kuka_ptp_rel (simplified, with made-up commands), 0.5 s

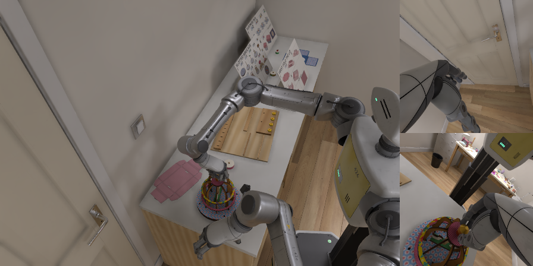R joints 85 41 -83 82 128 -94 -112, 594 -134 217, 0 -1 -100, -98 22 0, 18, tips 15 32 134, 26 66 136, 7 66 135, -11 44 66. L joints 71 72 -51 137 65 -100 92, 569 251 414, 0 -1 -100, -96 -29 0, 104, tips 9 10 133, 25 -112 135, 6 -113 135, -11 -113 131. Torso joints 802. Base. Camera 531 625 1310, 11 -68 -73, -99 -8 -7

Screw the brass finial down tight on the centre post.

R: PTP_REL {A1 0.53, A2 15.68, A3 -6.52, A4 19.27, A5 -1.79, A6 41.86, A7 49.52}
R: GRIP(2.5)
R: SET_thumb({thumb_x 1.0, thumb_y 2.8, thumb_z -1.2})
R: SET_index({index_x 0.6, index_y -2.4, index_z -0.4})
R: SET_middle({middle_x -0.9, middle_y -1.7, middle_z 0.4})
R: SET_ring({ring_x 0.0, ring_y 1.3, ring_z -4.6})
L: PTP_REL {A1 -0.31, A2 0.09, A3 -0.08, A4 0.02, A5 -0.28, A6 0.25, A7 -0.05}
SET_torso({t1 1.7})
